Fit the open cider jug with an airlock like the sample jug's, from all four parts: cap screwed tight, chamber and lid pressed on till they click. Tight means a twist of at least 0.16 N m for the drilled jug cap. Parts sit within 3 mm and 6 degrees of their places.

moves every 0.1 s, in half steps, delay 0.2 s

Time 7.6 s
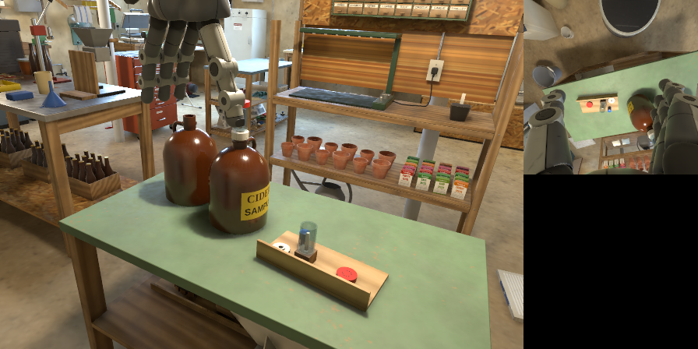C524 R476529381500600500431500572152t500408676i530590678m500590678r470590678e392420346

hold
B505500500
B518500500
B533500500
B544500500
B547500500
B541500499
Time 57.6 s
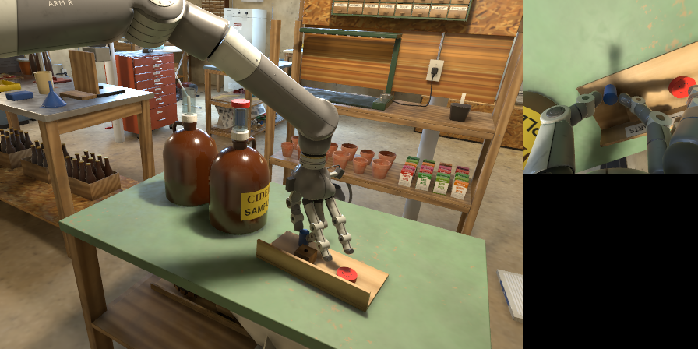C524 R532620437500600499548499412024t500475676i530624657m500522678r470625657e451499416

Rt500507498i500493506m500488496r500492507
R500498500i500492506r500492506
R500494500i500492506r500492506
R499480504i500492506r500492506
R495464509i500492505r500492505
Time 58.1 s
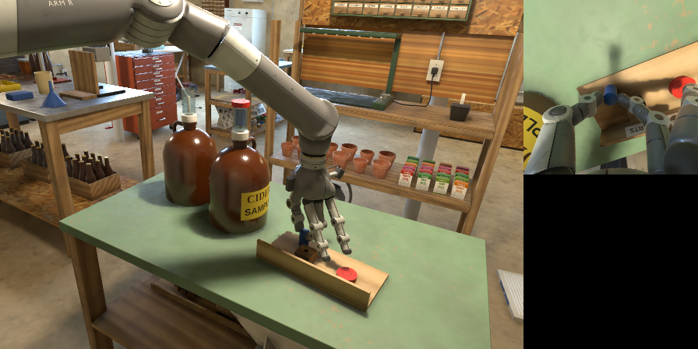C524 R532620437500600499548499412021t500476675i530618663m500520677r470618663e451499416

R491448519i500492505m500490497r500492505
R489434527i500492505r500492505
R485420538500498500500t500507498i500492505r500492505
R482410546i500492505r500492504
R484406550
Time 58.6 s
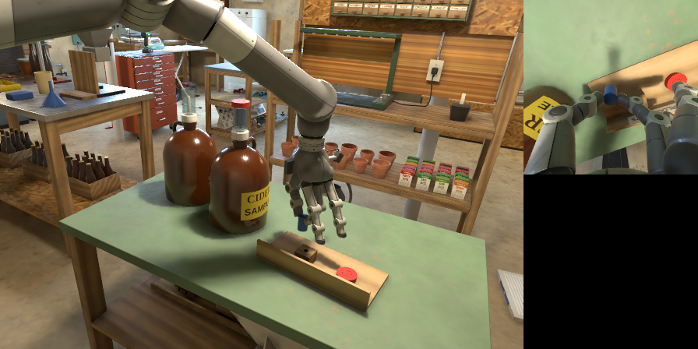C524 R531609441500600500548500412021t500476675i530606670m500520677r470606671e447491417

R484406550
R483406549i500498501r500496502
R481406551e476476508
R477406552
R471410552
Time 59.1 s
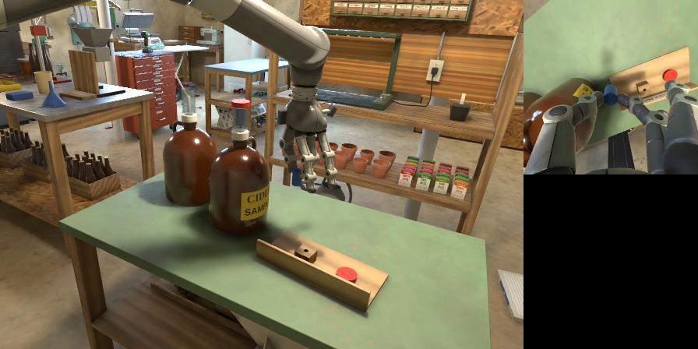C524 R526583455501600500548500412021t500477675i530599675m500520677r470598675e439479419

R467410548
R459414549
R452418551
R443424551
R436432550
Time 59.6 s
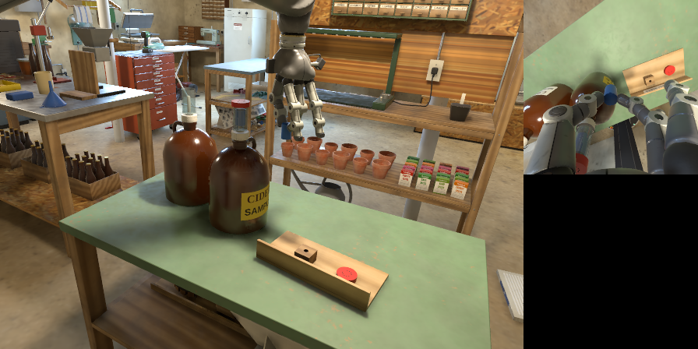C524 R517557469501600500548500412021t500477675i530598675m500520677r470595677e432471421

R427438548
R420446546
R415454547
R410462546
R406470544
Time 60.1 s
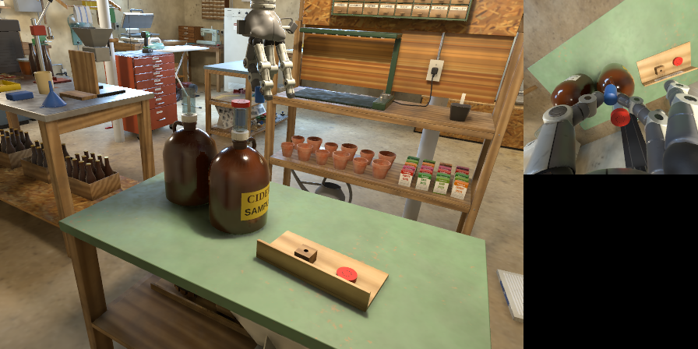C524 R498539483501600500548500412021t500477675i530598675m500520677r470595677e419463423

R403478542
R401484540e437486507
R403492539
R406500536
R417508530
